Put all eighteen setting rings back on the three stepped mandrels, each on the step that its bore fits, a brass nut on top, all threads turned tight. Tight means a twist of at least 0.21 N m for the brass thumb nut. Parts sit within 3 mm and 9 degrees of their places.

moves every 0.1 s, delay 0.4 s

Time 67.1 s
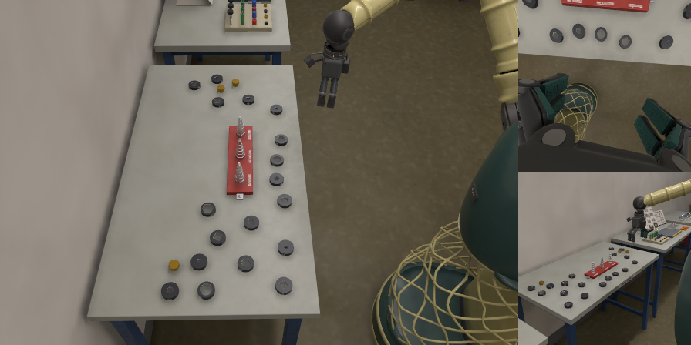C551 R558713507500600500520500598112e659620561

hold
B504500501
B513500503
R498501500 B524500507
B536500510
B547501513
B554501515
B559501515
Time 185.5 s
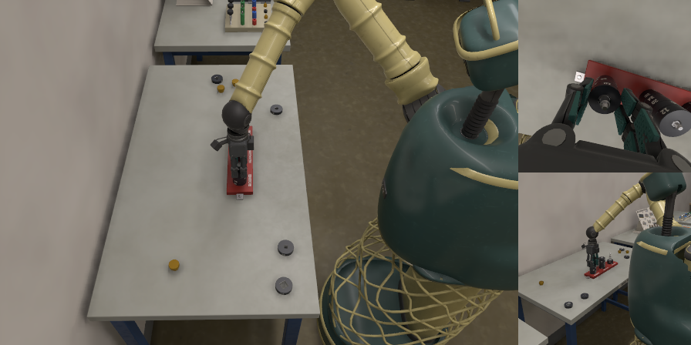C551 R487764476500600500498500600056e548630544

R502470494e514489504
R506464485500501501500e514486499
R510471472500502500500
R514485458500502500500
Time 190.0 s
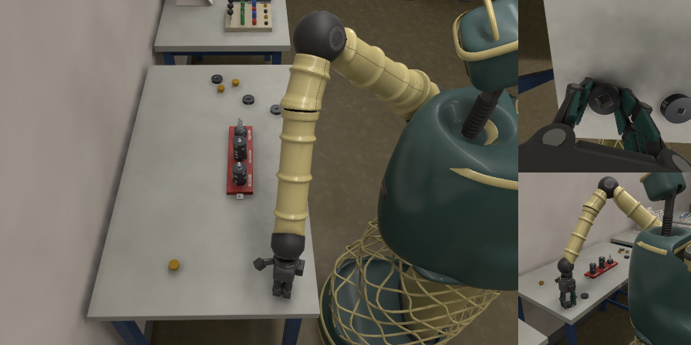C551 R520779383500600500522500598048e537627458

R488488554501497500500e504492552
R487487554501497500500e506493552
R486488555501497500500e508495552
R487488554501497500500e510497553
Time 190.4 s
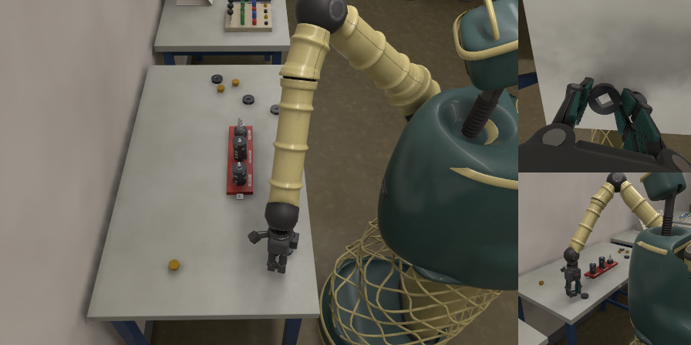C551 R516771402500600499520501598048e538621480

R487487554501497500500e512498554
R487487555501497500500e514499554
R487487555501497500500e516501553
R487488555501497500500e518503552
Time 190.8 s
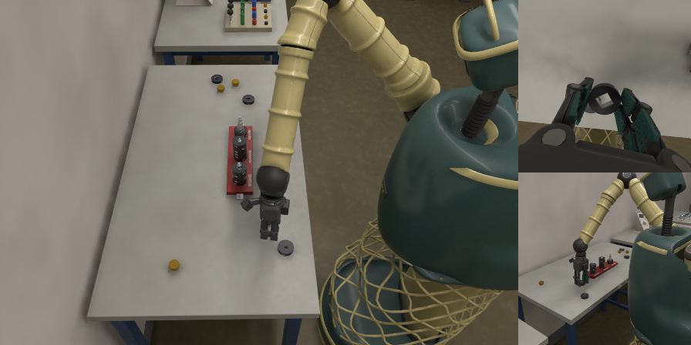C551 R510765425500600499515501599048e541619503

R487488554501497500500e520504551
R487487554501496500500e522506549
R487487555501496500500e523507548
R487487555501497501500e525508546
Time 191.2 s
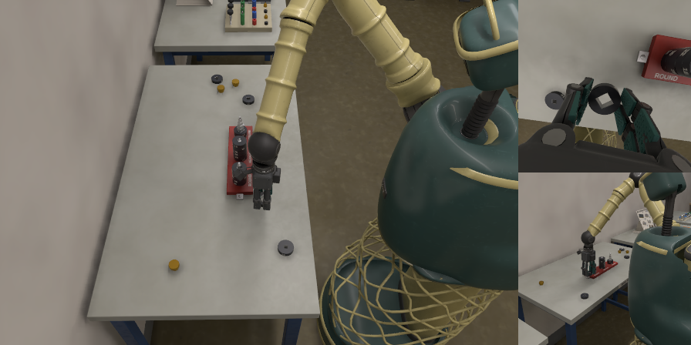C551 R505760449500600499511501599048e548620527

R486488555501497501500e525509543
R486488555501497500500e525511540
R486488555501497500500e525512537
R487490555501497500500e524513535
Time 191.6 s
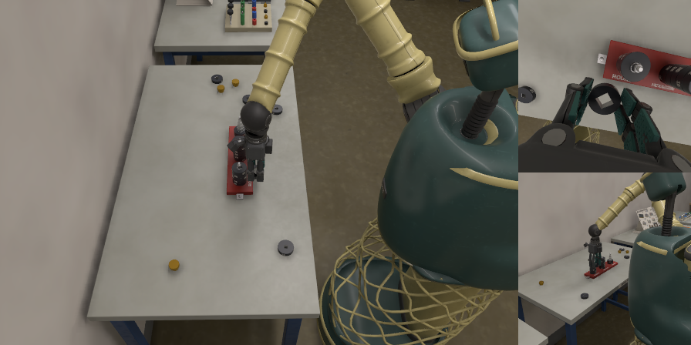C551 R500755472500600499505501600048e559623549

R487493555e522514532
R487495555501498500500e520515529
R486498556502498500500e519516527
R487501554e516517524
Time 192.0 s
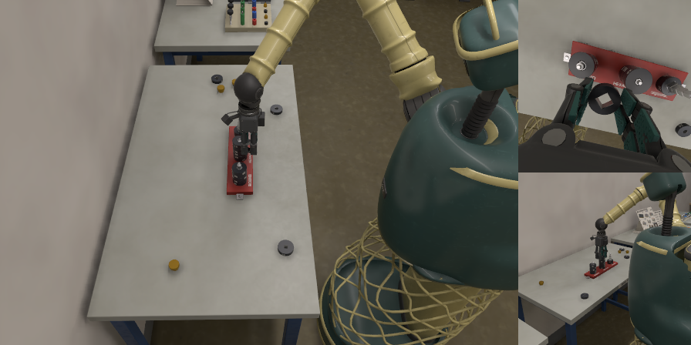C551 R495750495500600499501501600048e570629566

R490506544501499500500
R492508531
R495506516
hold
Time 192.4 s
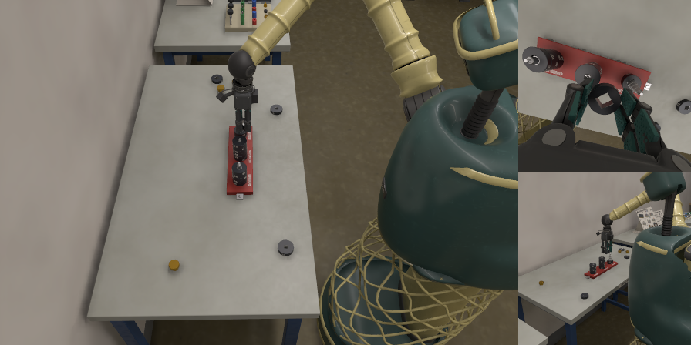C551 R489749519500600499498501600048e578636579

hold
hold
hold
hold
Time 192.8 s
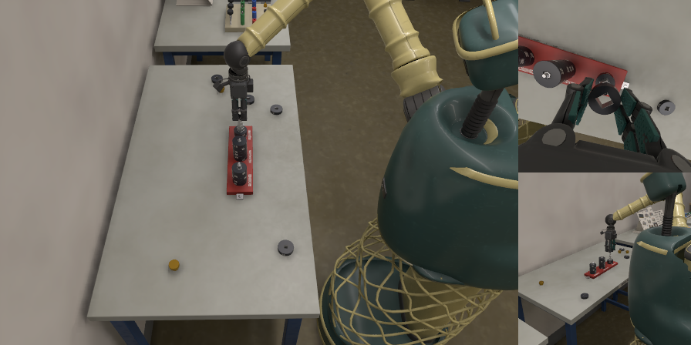C551 R486751530500600499497501600048e580639582

R500512499
R500525499e489508500
R500535500e485512501
R500535500e485512500
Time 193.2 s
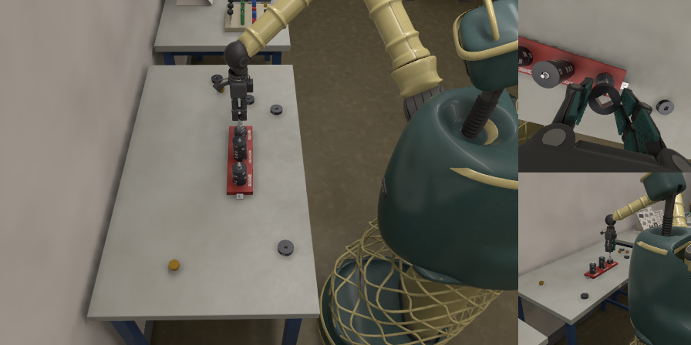C551 R487751530500600500497500600048e580639582

R501527499e488509499
R501516499e493506499
R500510499e495504500
R500509499
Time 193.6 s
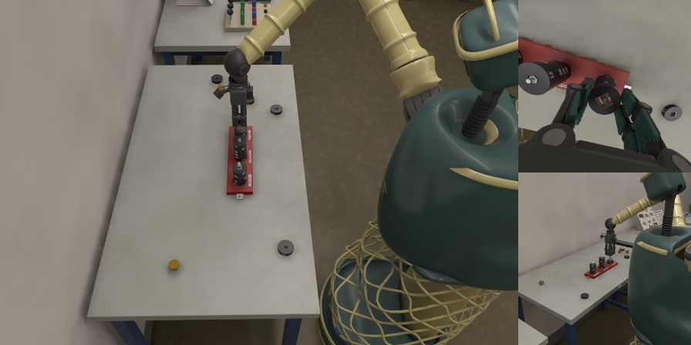C551 R486763530501600500497500600048e573643582

R500505500
hold
hold
R500503500500501500518
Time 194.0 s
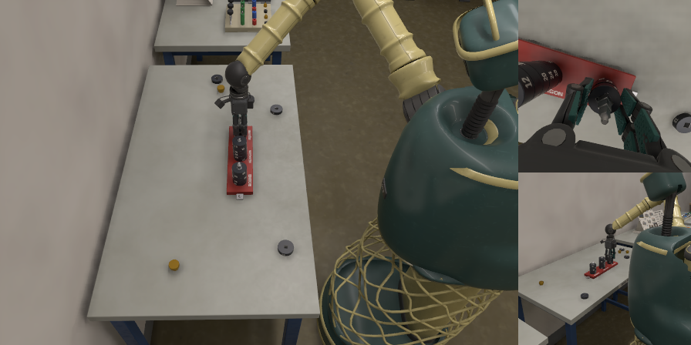C551 R487771530500600500497500600048e571645581

hold
R500503500500500500500
hold
R501492499
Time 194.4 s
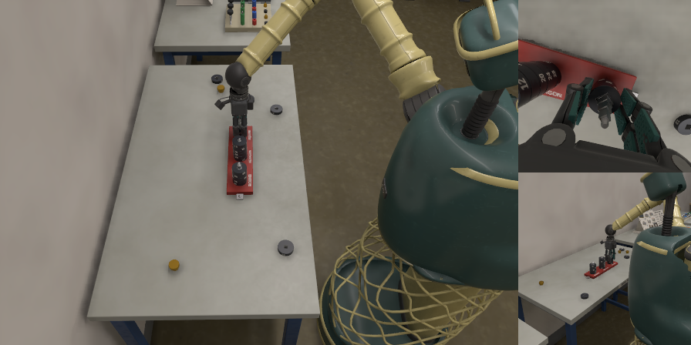C551 R487771530500600500497500600048e571645581

R500480499
R499466501e516490503
R499454505e522489505
R497453515e525491507
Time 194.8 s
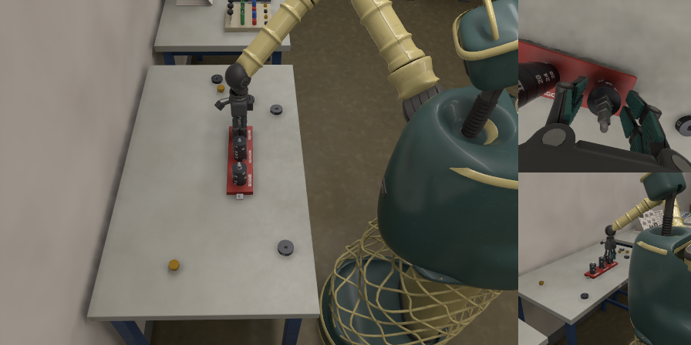C551 R487771530500600500497500600066e571645581

R494462530e524498511
R491476543e520506514
R489489551e514511515
R489497554e510515515
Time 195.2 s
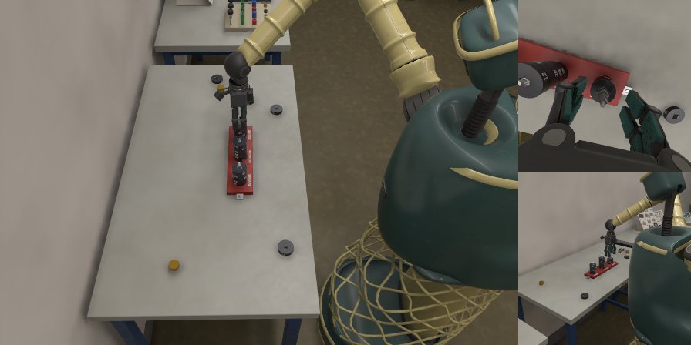C551 R486756532500600500497500600066e580641583

R489500554e508515514
R489501554e506515512
R489501554501501500500e504514510
R489501554e502514508
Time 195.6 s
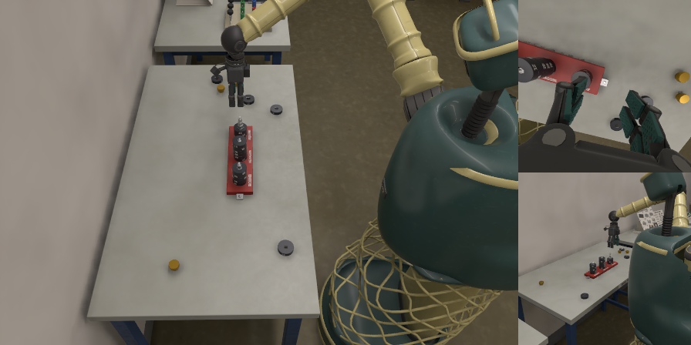C551 R482747551500600499497501600066e587645590

R489500554e500513507
R489500554e498513506
R489500554e496512505
R489501554e493512504
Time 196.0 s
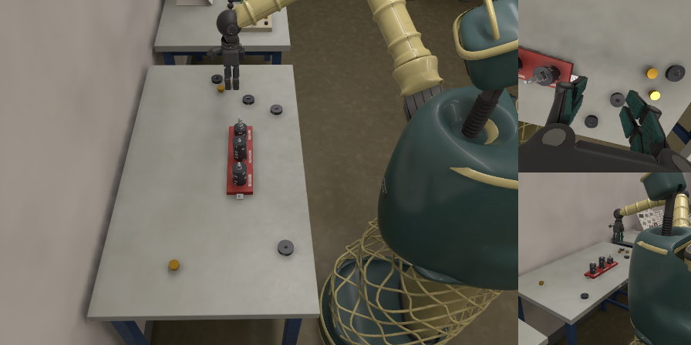C551 R478747574500600499498501600066e589652595

R489501554e490512502
R490500548e490511501
R492500538e491509500
R495499525e493506500
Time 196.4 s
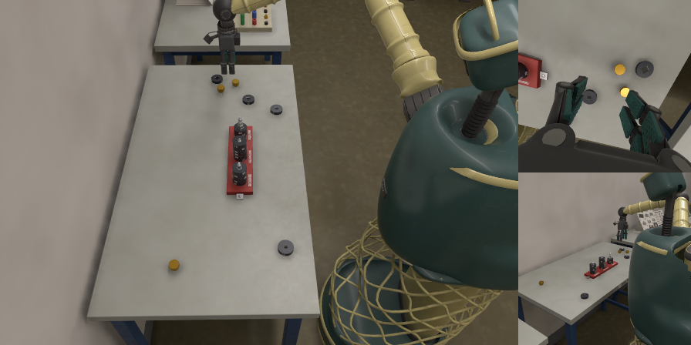C551 R473747597500600499498501600066e588657597

R498499511
hold
hold
hold
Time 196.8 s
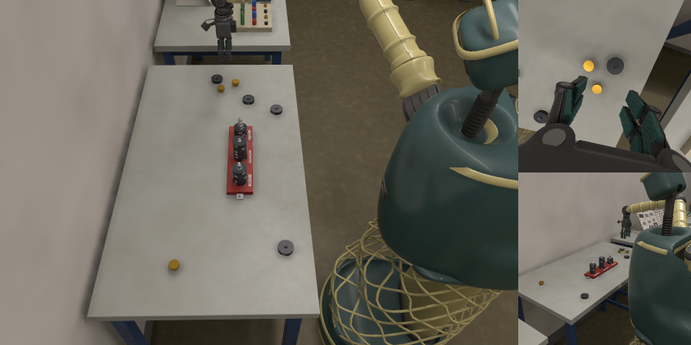C551 R469747616500600499498501600066e584662598

hold
R500499499
hold
hold
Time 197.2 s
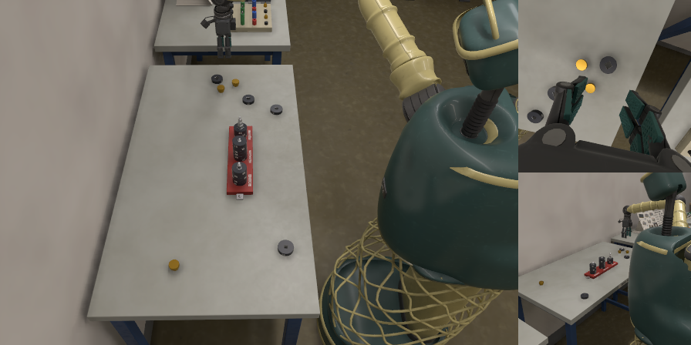C551 R469747618500600500498500600066e584662598

R497507498
R493517498500501500500
R488530498
R485538498500501500500
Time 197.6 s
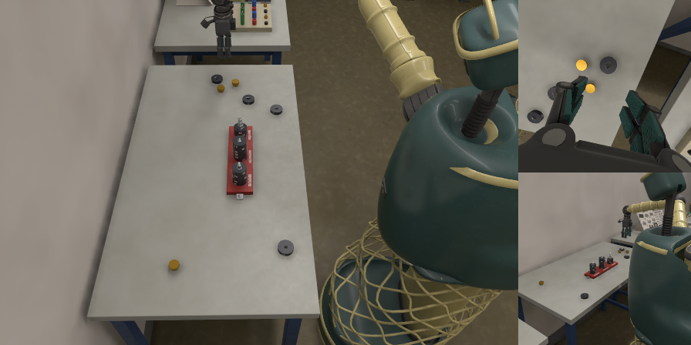C551 R469747618500600500498500600066e584662598

R485541498e477518496
R485539498501501500500e479520496
R488531498
R491522498500501501500
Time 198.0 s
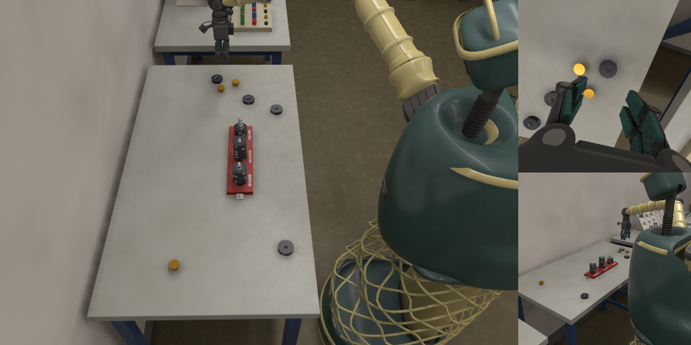C551 R465756617500600499499501600066e576665596

R496510498
R499502499
hold
hold
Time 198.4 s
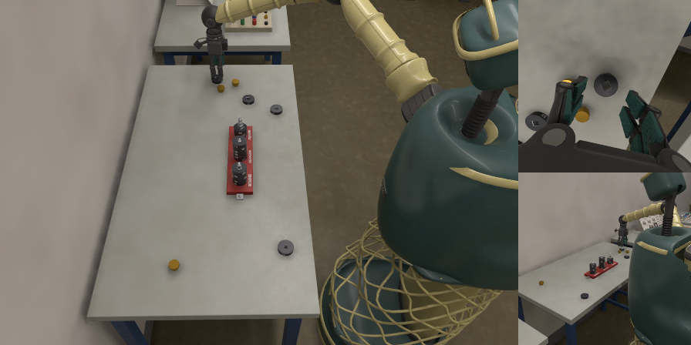C551 R459772617501600500500500600066e568672594

R501509500
R501517501
R501519501
R500515500
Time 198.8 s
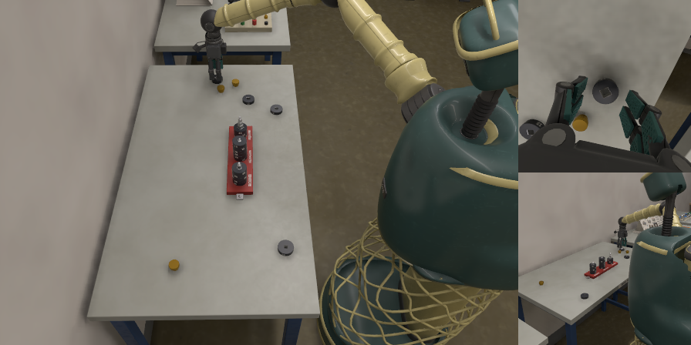C551 R458773617500600500501500600066e568673594

R500508499
hold
hold
R501499499
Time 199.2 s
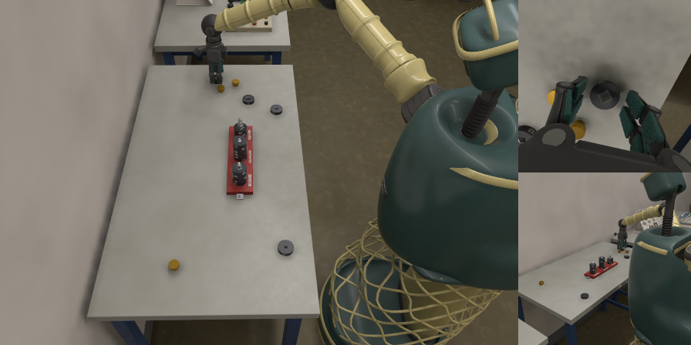C551 R458780617500600500501500600066e566676594

R501499499500500500460
R500499499500500500460
R500499499500500500460
R500499499500500500460
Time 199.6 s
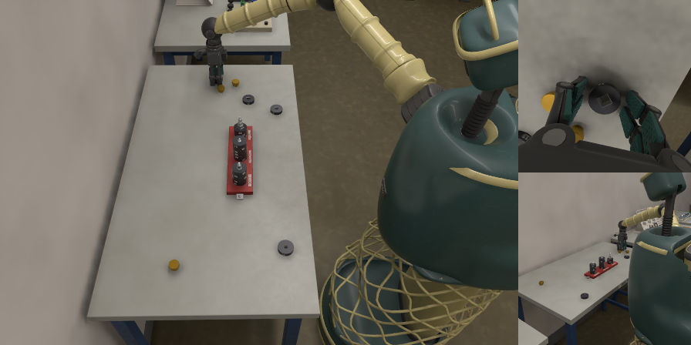C551 R458781617500600500501500600066e566676594

R500497499500500500490
R501488496501500500490
R503477490501500500490
R507469477e515481502
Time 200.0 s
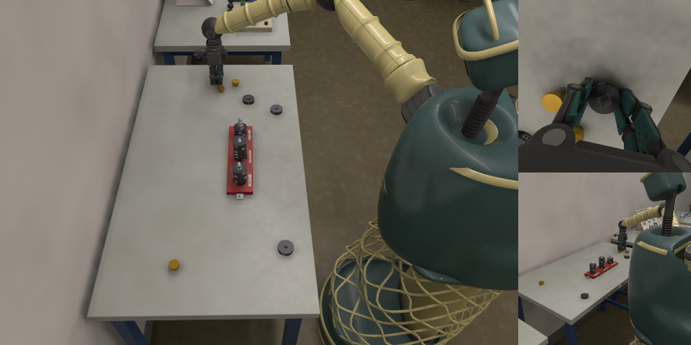C551 R458781617500600500501500600048e566676594

R511467464500499500500e519478503
R514469456e519476501
R515472453e517477499
R515475452e515479498
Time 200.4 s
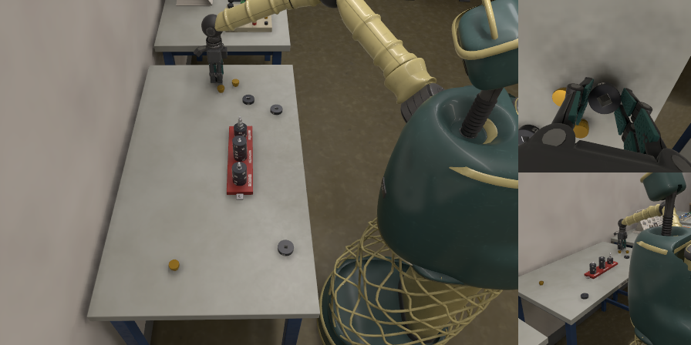C551 R460774613500600500501500600048e569671594

R515476453499499499500e513480497
R515476455e512480496
R515475454e511480495
R515475452e510480493
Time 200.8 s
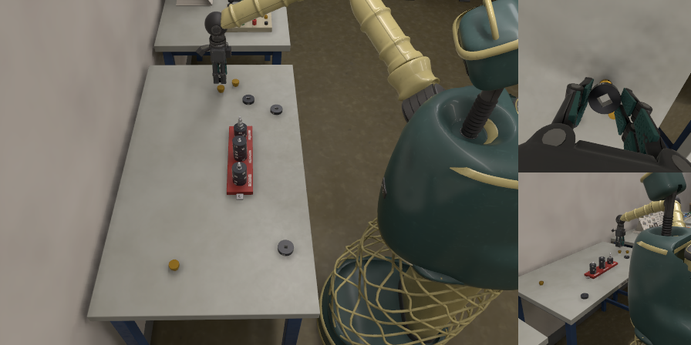C551 R466762593499600501500499600048e577660594

R515478451499499500500e508480492
R515483450e505482491
R516489449e502484491
R517495448500499499500e499485489
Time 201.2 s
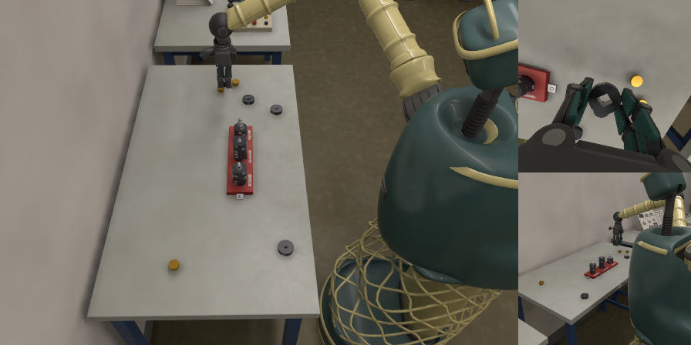C551 R472752574500600501499499600048e583651592

R516497448e496485488
R516499448e494486487
R516501450e492486486
R513507461
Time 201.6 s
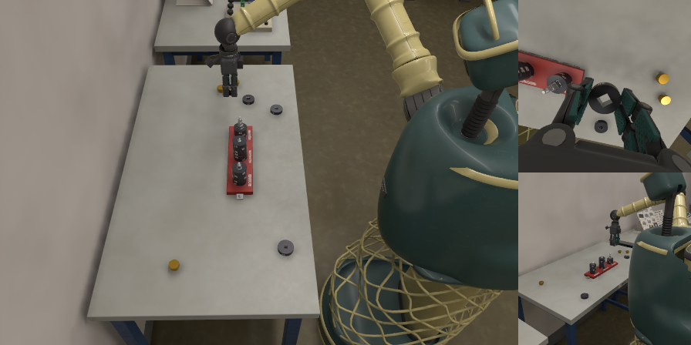C551 R479748553500600501498499600048e584643587

R508512474
R504509487
R501503496
hold
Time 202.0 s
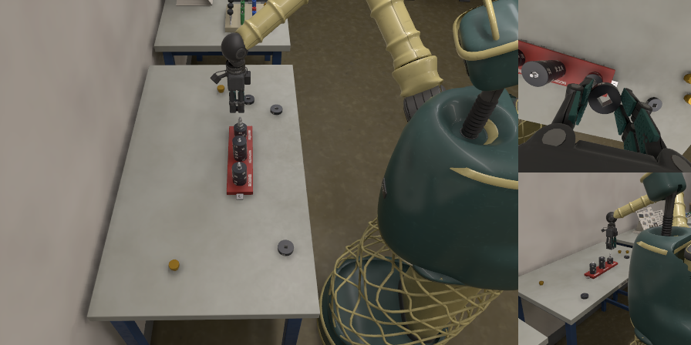C551 R486749533500600501498499600048e581637581

hold
R500510499500499500500
R501522500e492509503
R501528500500499500500
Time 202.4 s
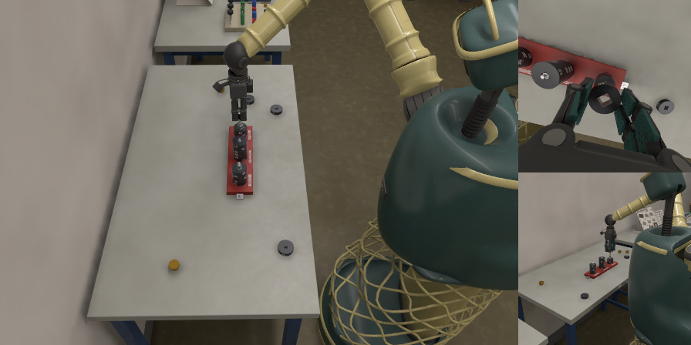C551 R487751530500600500498500600048e579637580

R500527500
R501520499
R501512499
R501510499
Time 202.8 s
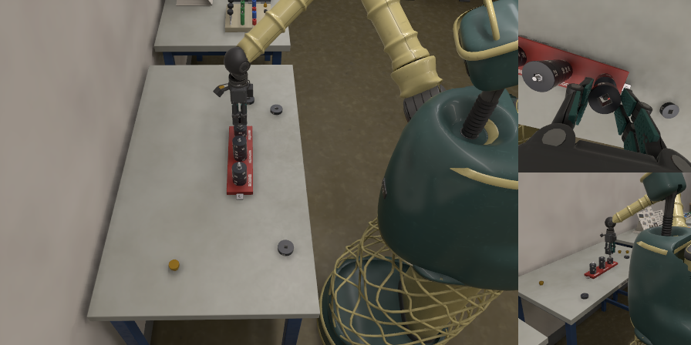C551 R487759530500600500497500600048e576640581

R500510499
Re499505503
hold
hold
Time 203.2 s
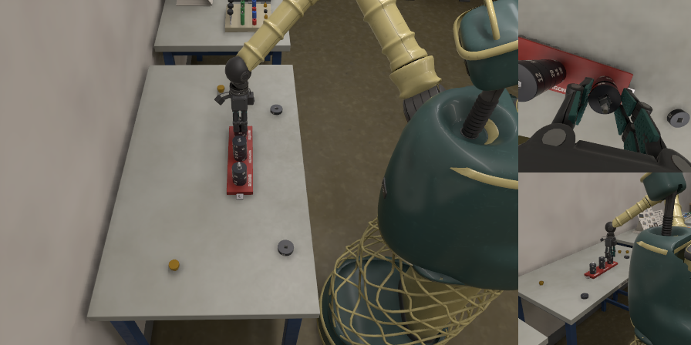C551 R487766530500600500496500600048e572642580

hold
R500503499500500500518
hold
hold
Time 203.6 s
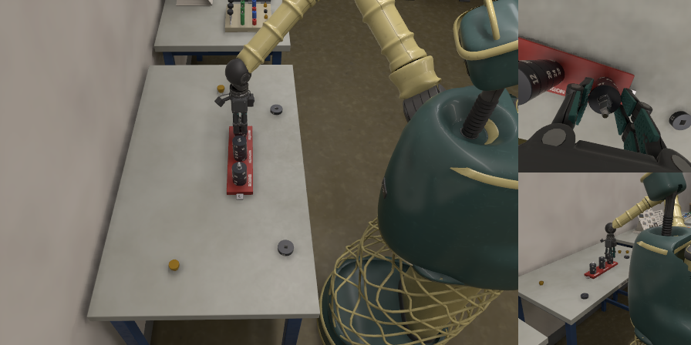C551 R487767530500600500496500600048e572643581

hold
hold
hold
R500492500
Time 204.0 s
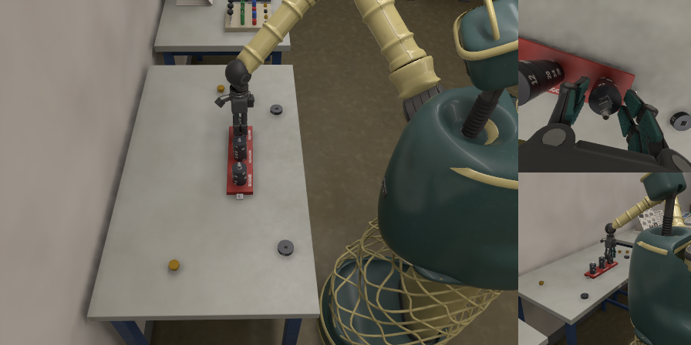C551 R487768530500600500496500600066e572643581

R500479501
R501467505500502500500
R502459511500506500500e525489506
R503468523500510500500e526495511
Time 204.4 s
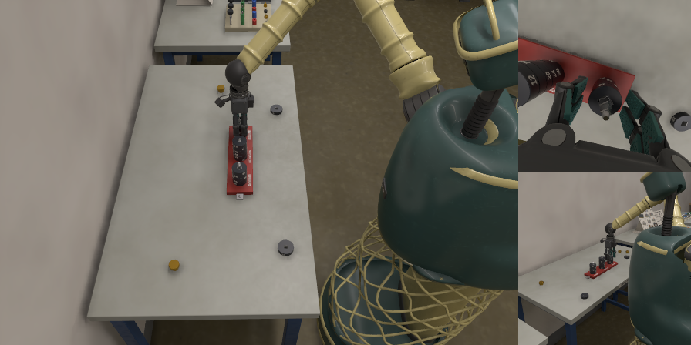C551 R487767530500600500496500600066e572643581

R504489538500513500500e524503515
R506508549500515500500e521510517
R507518553500515499500e518514517
R507520553500515499500e516514516
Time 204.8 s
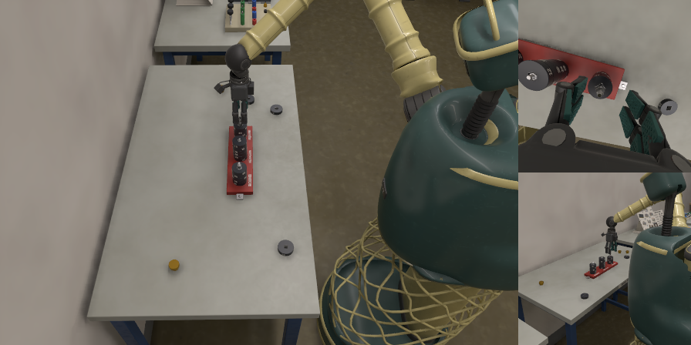C551 R488752535500600500504500600066e582639583

R507521553501516500500e514515515
R506522552501515500500e513514514
R506524551501514500500e510517514
R506526544501512500500e506516511
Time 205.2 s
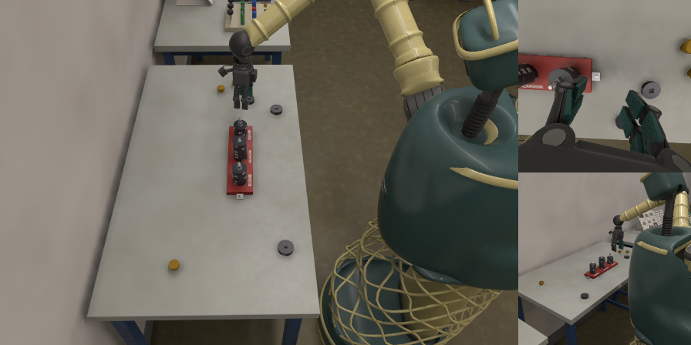C551 R490758557500600499527501596066e591644591

R505525531501509500500e501512507
R503518517501506500500e498508504
R501508505
hold
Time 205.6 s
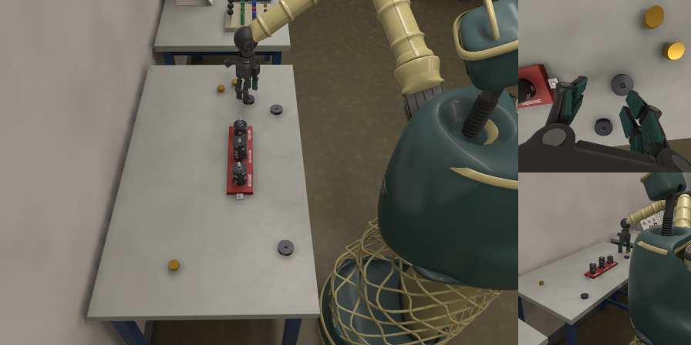C551 R493768579500600499546501589066e595652597

R500499499
hold
R499505500
R499513501
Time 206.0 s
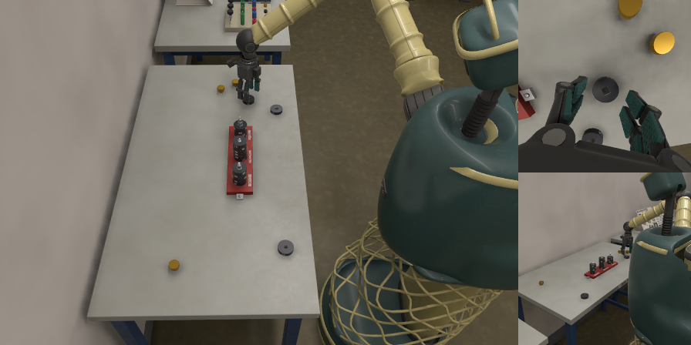C551 R494773583500600499551500586066e595654598

R499518501
R499518501e492508501
R500513500e495506501
Re498503501
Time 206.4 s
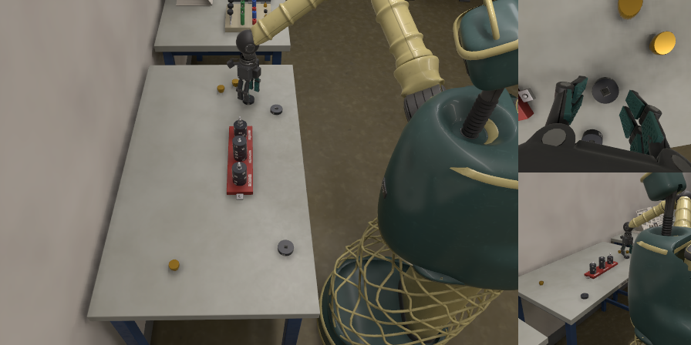C551 R493776584500600500551500586066e594655598

hold
hold
hold
R500500499500500500460
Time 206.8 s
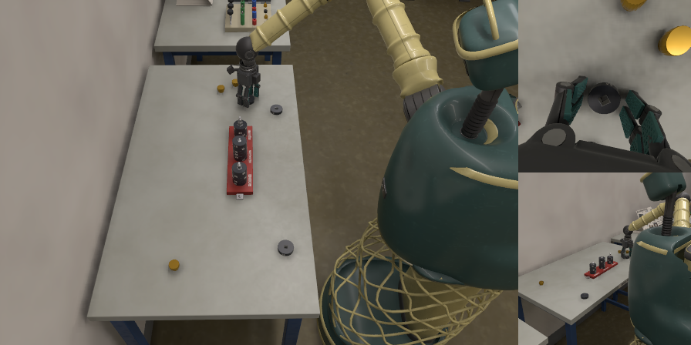C551 R493782584500600500551500586066e591657598

R500499499500500500460
R500499499501500500460
R500499500501500500460
R500499499500500500490
